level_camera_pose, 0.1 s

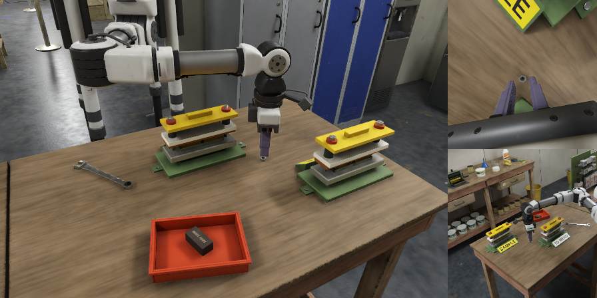R 106 446 694, 0 100 -1, -6 -1 -100, 25. Base. Camera 1343, 1 55 84, 100 -1 0
R526612423500600499494499400025 B500500500

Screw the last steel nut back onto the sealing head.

R526615423500600499494499400025
